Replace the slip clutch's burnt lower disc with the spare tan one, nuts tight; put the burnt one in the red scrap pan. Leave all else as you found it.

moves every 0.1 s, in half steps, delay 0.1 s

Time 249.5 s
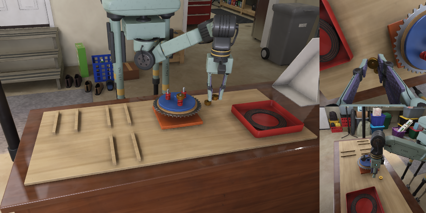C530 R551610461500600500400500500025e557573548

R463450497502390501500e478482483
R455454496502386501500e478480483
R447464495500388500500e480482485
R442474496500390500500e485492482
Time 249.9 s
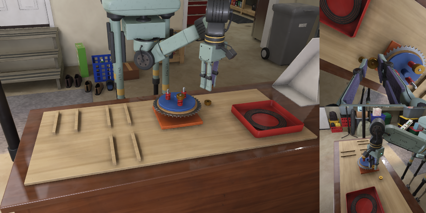C530 R543599461500600500432500427025e553569545

R437482494500386500500e482486486
R437488494500386500500e479482487
R439494495499392502500e483488486
R443502494499398502500e490498486
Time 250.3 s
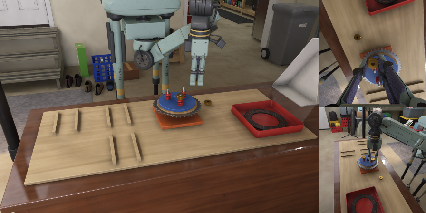C530 R531594460501600500506500400025e549566542

R461512496499420502500e495500490
R480518498500442500500e499502497
R494514500500468500500
hold
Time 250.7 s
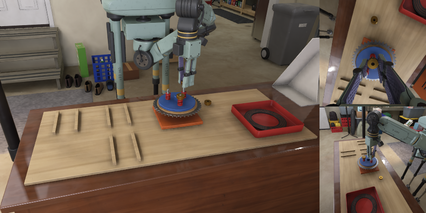C530 R522596459500600500561500421025e547565540

hold
hold
hold
R500504500
R500508500
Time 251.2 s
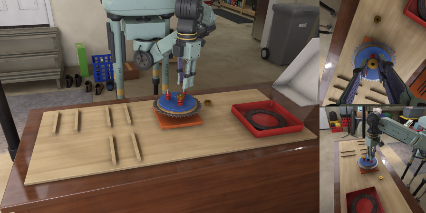C530 R522597459500600500564500424025e547565540

R502510501
R502510501
R500508500
R500508500
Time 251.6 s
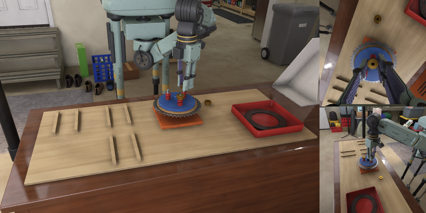C530 R522599459500600500564500424025e548566540

R500510500
R500508500
hold
hold
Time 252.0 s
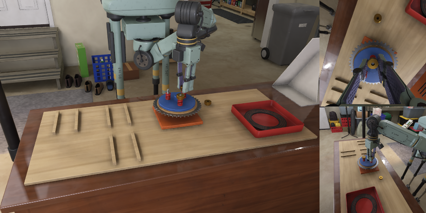C530 R522601458500600500564500424024e549567540

R500500500500550500500
R500500500500600500500
R500500500500624500500
R500500500500624500500
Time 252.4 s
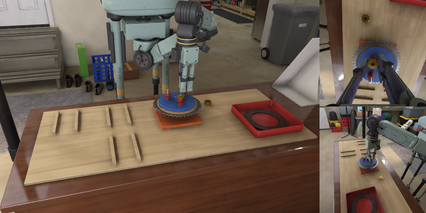C530 R522601459500600500512500401024e551571538

R500500500500622500500
R500500500500624500500
R500500500500624500500
R500500500500626500500e505516491
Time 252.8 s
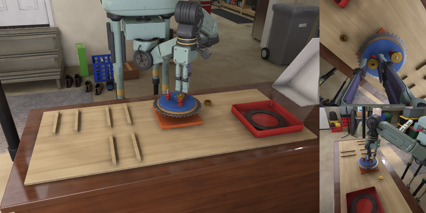C530 R522601459500600500439500421024e552576536

R500500500500622500500
R500500500500622500500e501502498
R500500500500622500500e499498502
R498500499500622500500e500502500
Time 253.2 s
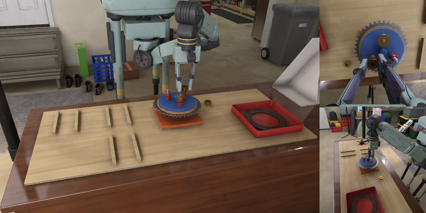C530 R522601459500600500400500498024e553579534

R498500499500624500500e500500500
R498500499500626500500e500500500
R498500499500626500500e499496504
R498500499500624500500
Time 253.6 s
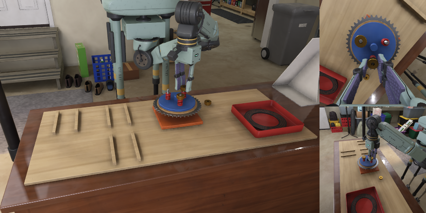C530 R522601458500600500437500577024e553579534

R497500501500624500500e499498502
R497500501500626500500
R497500501500624500500e501496504
R499500502500622500500e501500503
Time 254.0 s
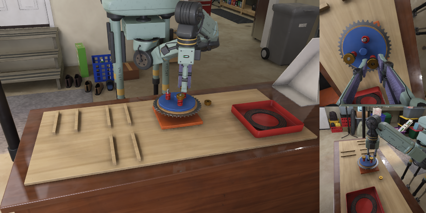C530 R522601458500600500531500595024e553579534

R499500502500624500500e500494506
R499500502500622500500e501500503
R499500502500624500500
R499502502500616500510e503518490
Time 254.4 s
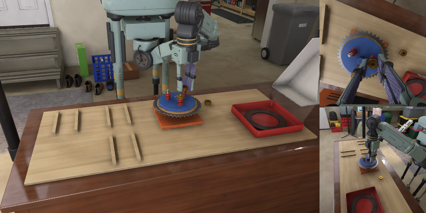C530 R522601458500600500589500545024e553579534

R499502502500574500509
R500500500500530500500
hold
R500500500500492500500
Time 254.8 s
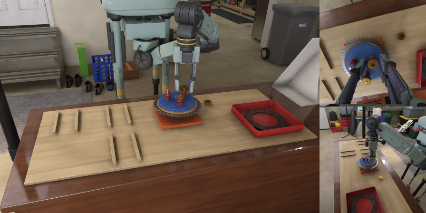C530 R522601458500600500600500502034e553581533

R500500500500450500500
R500500500500404500500
R500500500500382500500
R500500500500378500500
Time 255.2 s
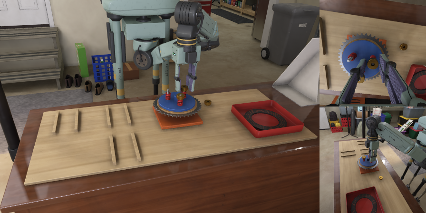C530 R522601458500600500589500546034e553579534

R500500500499378502500e493464521
R500498500499380502500
R500498500500380500500
R500500500500378500500e496488507
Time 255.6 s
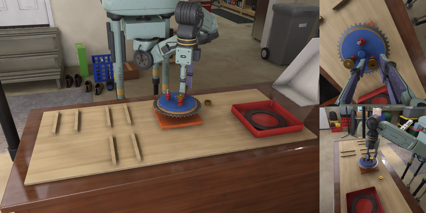C530 R522601458500600500520500598034e551572538

R502500501500376500500e501502503
R502500501500378500500e502504501
R500500500500378500500e499498502
R498500499500378500500e499496502
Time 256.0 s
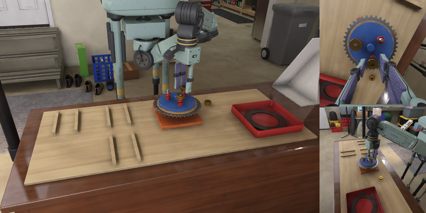C530 R522601459500600500428500569034e550570539

R500500500500378500500e501502498
R500500500500378500500e499500502
R500500500500378500500e501504498
R500498500500376500500e499496502
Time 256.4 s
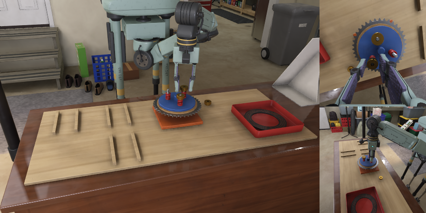C530 R522601458500600500400500499034e550570539

R500500500500378500500e500500500
R500500500500376500500e499498502
R500500500500378500500e501502498
R500500500500376500500e501504496
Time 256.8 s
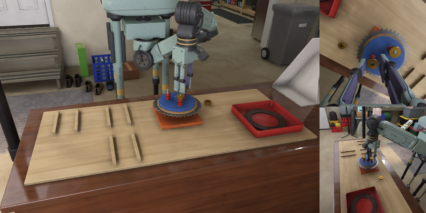C530 R522601458500600500438500422034e550570539

R500502500500376500500e500500500
R500500500500378500500e499498502
R500498500500376500500e497496501
R500500500500386500482
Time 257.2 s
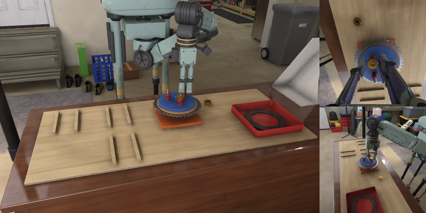C530 R522601459500600500523500403034e550570539

R500502500500428500500
R500500500500472500500
hold
hold
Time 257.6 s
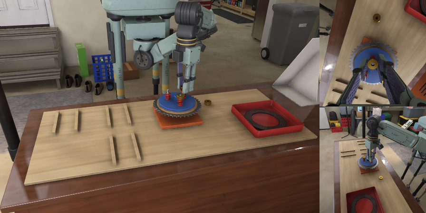C530 R522601458500600500563500422025e549568540

hold
hold
hold
hold
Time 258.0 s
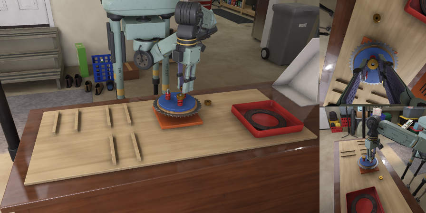C530 R522601458500600500562500422024e549568540

hold
R500500500500550500500
R500500500500600500500
R500500500500622500500
R500500500500620500500
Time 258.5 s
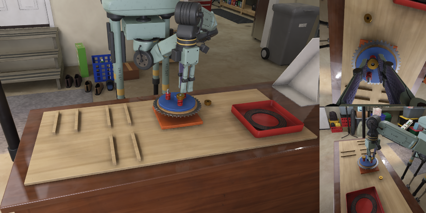C530 R522601459500600500531500405024e550570539

R500500500500620500500
R500500500500622500500e509536478
R500500500500622500500
R500500500500624500500e502510494
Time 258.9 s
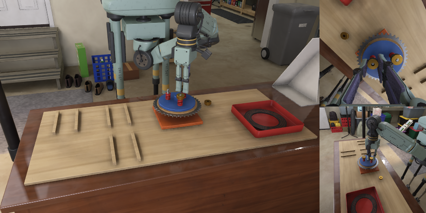C530 R522601459500600500447500415024e553577535

R500500500500624500500e499500497
R500500500500620500500e497492501
R500500500500624500500
R500500500500624500500e499496502
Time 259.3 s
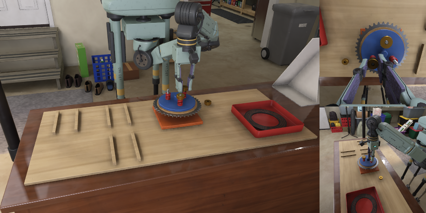C530 R522601459500600500400500499024e553579534

R500500500500624500500
R498500499500624500500e497496501
R498500499501620498500e497496501
R500500500500620500500e501500498
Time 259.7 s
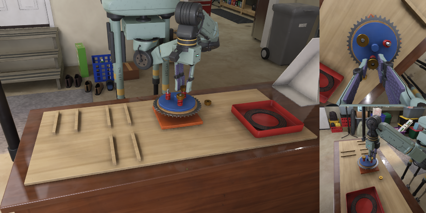C530 R522601458500600500429500570024e553579534

R500500500500622500500e501500498
R499500502500622500500e500498500
R499500502500622500500e498496499
R499500502500622500500
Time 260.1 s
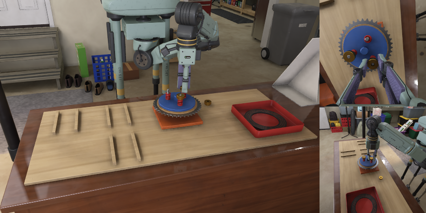C530 R522602458500600500510500599024e553579534

R499500502500622500500e499498502
R499500502500622500500
R499500502500624500500e499494504
R500500500500616500510e499496502
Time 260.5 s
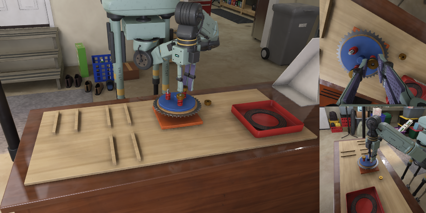C530 R522602458500600500583500556024e553579534

R500500500500572500500
R500500500500526500500
hold
R500500500500492500500
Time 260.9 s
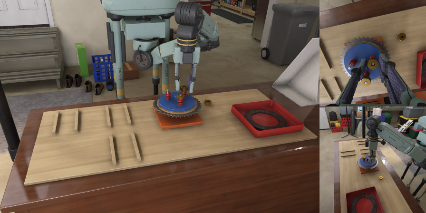C530 R522602458500600500600500504034e553579534

R500500500500450500500
R500500500500406500500
R499498502500382500500
R500498500500380500500
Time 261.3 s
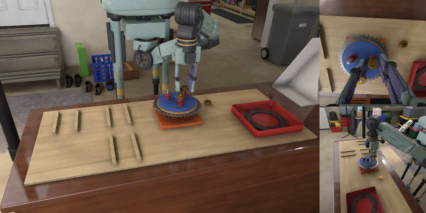C530 R522602458500600500593500538034e553577535

R500500500500380500500e488462519
R500500500500378500500e491476514
R500500500500376500500e496488507
R502500501500376500500e501498503
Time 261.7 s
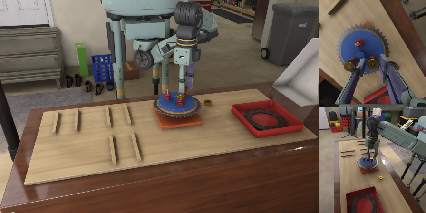C530 R522602459500600500531500595034e550571538

R502500501500378500500e499496504
R500500500498378499500e503504499
R500500500498378499500
R500500500500378500500e500500500
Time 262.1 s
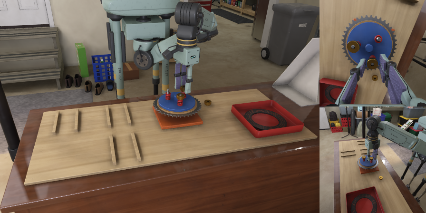C530 R522602459500600500445500583034e550570539

R500498500500376500500e498500499
R499500497499380502500e501506496
R500500500500376500500e503504499
R500500500500378500500e501502498
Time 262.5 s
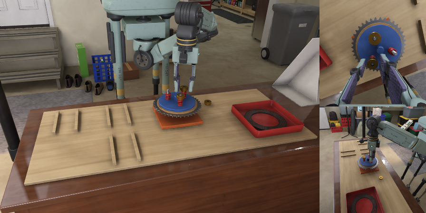C530 R522601458500600500401500510034e550570539

R500500500500376500500e499498502
R500500500500378500500e499498502
R500500500500378500500e503504499
R500500500500378500500e500498500
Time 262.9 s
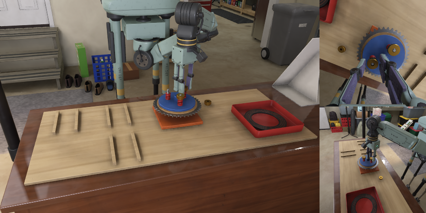C530 R522601459500600500438500422034e551570539

R500500500500378500500e501504498
R500500500500378500500
R500500500500376500500e500500500
R500498500500384500481
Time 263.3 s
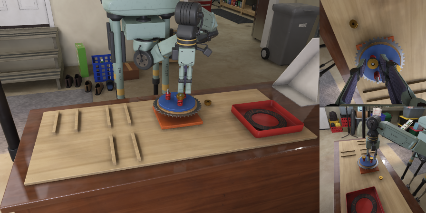C530 R522602458500600500510500401034e550570539

R500502500500428500500e499496502
R500500500500474500500
hold
R500500500
